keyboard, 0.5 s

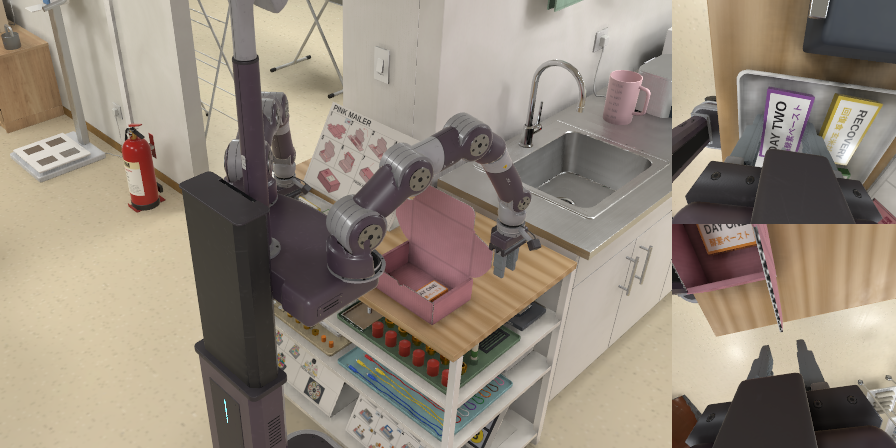R 428 1220 1568, 1 100 1, 75 -1 66, 36. L -177 1374 2063, -1 100 1, 75 1 66, 55. Base. Camera 1393, -1 57 82, 100 1 0

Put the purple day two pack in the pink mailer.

L> r17 x10
